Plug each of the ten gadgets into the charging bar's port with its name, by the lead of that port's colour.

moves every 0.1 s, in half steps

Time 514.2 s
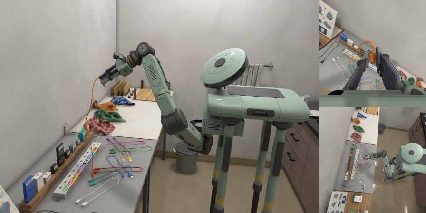C518 R440596622419559506476458587016e524628570

R556486568499524510500e500508494
R557492570500522508500e497508495
R558498573502520509500e496506499
R557502572502520507500e494504500
R560502575502520507500e493502504
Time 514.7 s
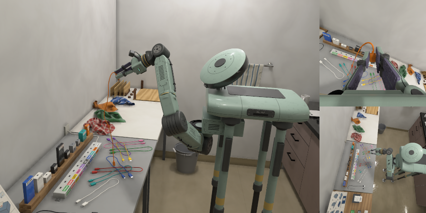C518 R456594641417551522498457590016e523630569

R560500575502520507500e490500507
R561500578502520507500e489498509
R561502578502522507500e488494511
R562502576502520507500
R560502575502520507500
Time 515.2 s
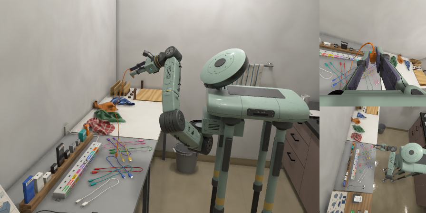C518 R473594662419544539518456588016e520629572

R558502573502520507500
R557506572503518505500
R553510569503516503500e463494535
R553520569502514501500e462494537
R552528567502512501500e466494538
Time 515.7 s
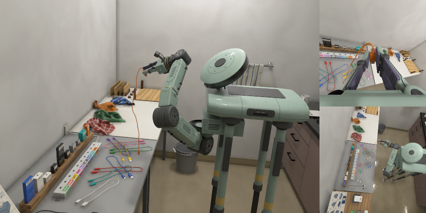C518 R488597682425540552533455583016e513626580

R550536564500512500500e459500542
R547546561501512498500e453506547
R542558556501512498500e452512547
R540566551501510498500e463510535
R528580535497504497500
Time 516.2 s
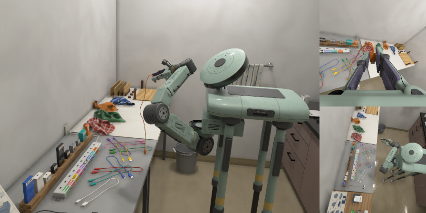C518 R501610697430540560541454579016e502627592

R510594515491496493500e473516522
R495604503488490492500e469522522
R485604500488488492500
R488574499491490493500
R496528499497496497500
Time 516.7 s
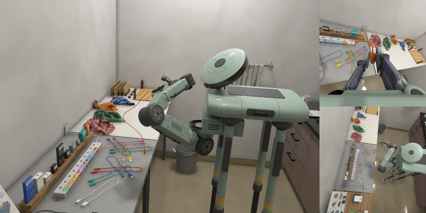C518 R500635700429548551533459585016e497631595

hold
hold
hold
hold
R466532497496496501500
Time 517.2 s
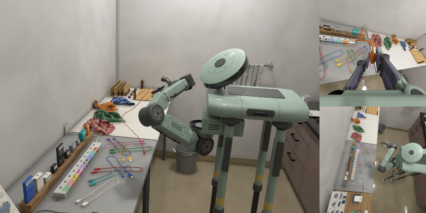C518 R500636700429549550532459585016e497631595

R431560495494490500500
R408560493495488503500e469554491
R398544492496488507500e467558493
R394536493497490510500e482550482
R393530490497490510500e494538476
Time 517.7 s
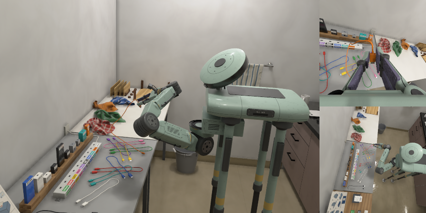C518 R479648698423549542526464590016e492643591

R391528490499490510500e496534478
R390530492501490513500e495532482
R390532492500490515500e495532482
R393532490502490515500
R398542492501490517500
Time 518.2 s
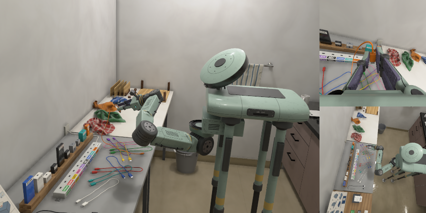C518 R447657696414539533520467592016e490651587

R407554492499490516500
R421570494499490516500
R431586495498490516500
R449598498496490515500
R463604500494490515500
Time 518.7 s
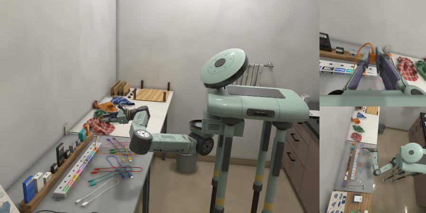C518 R428675694407528525517471594016e485663589

R473606499492492514500
R477610500486492513500
R483606501478494510500e479526536
R485598502471496508500e481516538
R470576502473498507500e484514533
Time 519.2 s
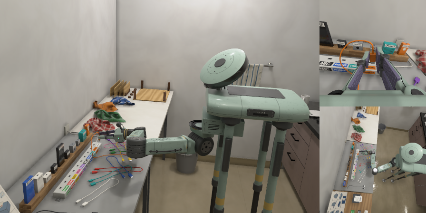C518 R421706694403519515513489599016e480673597

R451556505478498504500
R440532508487500501500
R442514508
R463502504
R489498501
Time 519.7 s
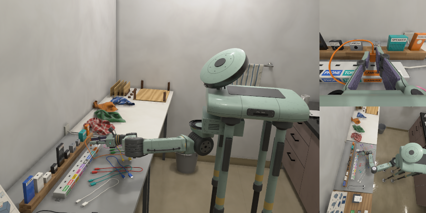C518 R407714696402518512512500599016e477676603

hold
hold
hold
hold
hold
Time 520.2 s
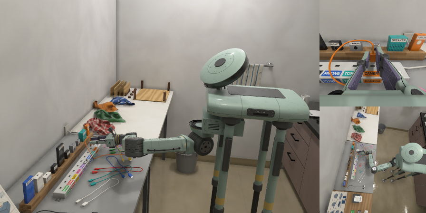C518 R407714696402518512513500599016e478676603

hold
hold
hold
hold
hold
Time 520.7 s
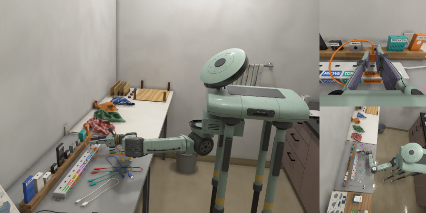C518 R407714696402518512513500599016e478676603

hold
hold
hold
R500508500
R498514499
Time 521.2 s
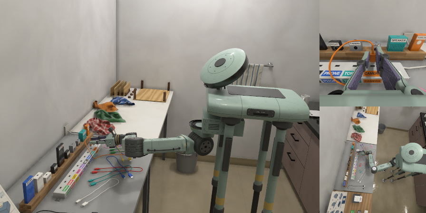C518 R407715696402518512513500599016e478676603

R498514501
R499512502
R502512501
R500512500
R500518500
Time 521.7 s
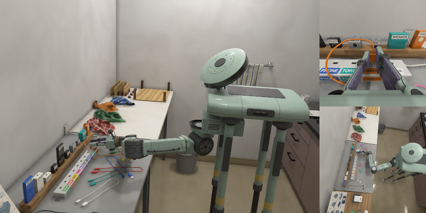C518 R407718696402518512513500599016e477678603

R500524500
R500530500499500498500
R500536500
R500530500
hold
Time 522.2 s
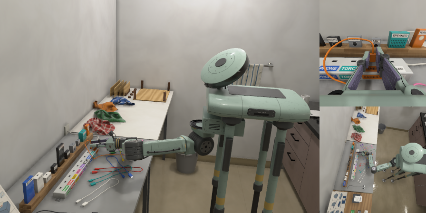C518 R407719696402514512512499599016e477681604

hold
R498514499
R498500499498500491514
R500498500498500493500
R500494500
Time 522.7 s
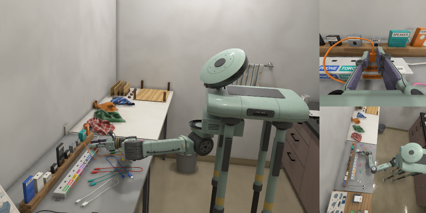C518 R407719696402518512512500599024e477680604

hold
hold
hold
hold
hold
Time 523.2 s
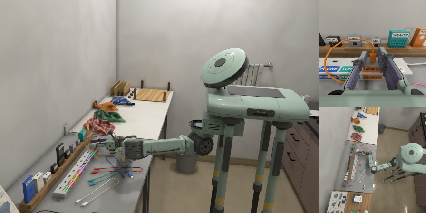C518 R407719696402518512512500599030e477679603

hold
R504498499500500500495
R532492497
R562480495499500496500e505480491
R578460495499498483500e506458487
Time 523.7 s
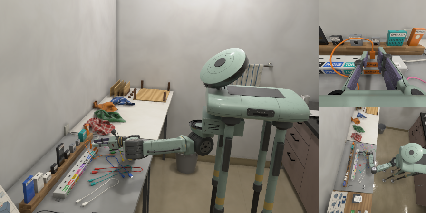C518 R414717696403520512513500599025e478677602

R578442497496496472500
R564436501495494465500
R553440505496494462500
R550448506497496460500
R552458506497496460500
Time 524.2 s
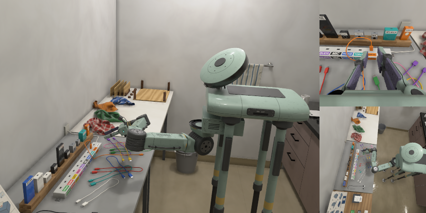C518 R431702696413549508509500600025e479664601

R554472507496496462500
R554480507496494462500
R554490507496494462500
R558496508499494460500e495492524
R560504509499496460500e501476519
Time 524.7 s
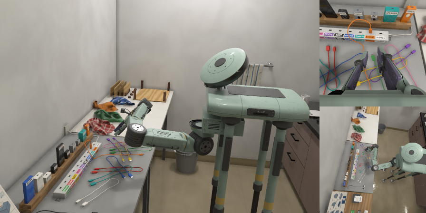C518 R445697697433574503505500600025e478661606

R558506508499494460500e501472517
R558510508499494460500e499480516
R558514508499494460500e503478513
R557514506501496461500e501490511
R559514506501496461500
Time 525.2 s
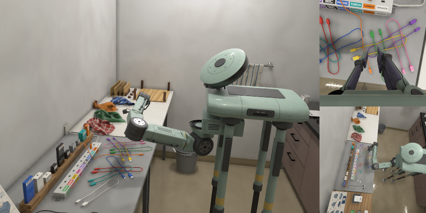C518 R462700700467595500500500600025e479655610

R557518506501494461500
R554520507501494461500e494514507
R552522506501494461500e499498504
R548522505502494463500e497510503
R540520505500496469500e493526502
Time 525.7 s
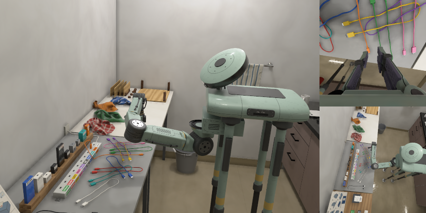C518 R477705701502600500495500600025e477659612

R531518502501498475500e493530502
R516508502502498486500e496518499
hold
R500500500
hold
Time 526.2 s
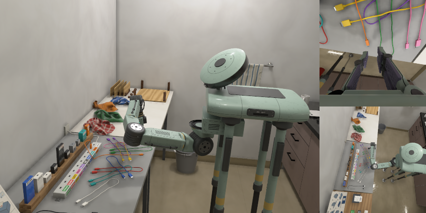C518 R481708702514599501493500600025e476663612

R499504498
R496516491500492500500
R493530481500482500500
R489546474500474500500
R487556473500474500500e508520465
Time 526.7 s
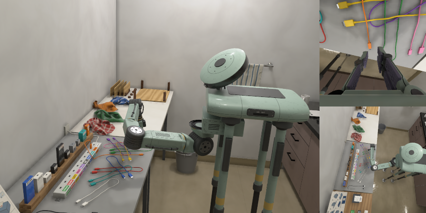C518 R480714698514599503482500598025e477666607

R491562481500482500500
R494562490500492500500
R499552498
R502536501
R502518501
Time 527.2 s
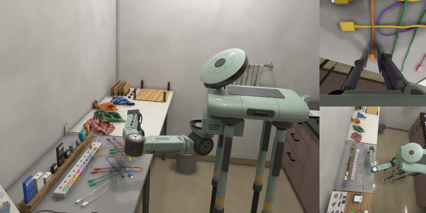C518 R478728696514599504473500596025e478673603

R502506501
hold
R500502500500500500475
hold
hold
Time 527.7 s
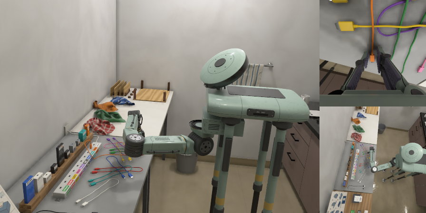C518 R479729696514599504473500596021e478674603

hold
hold
hold
hold
hold
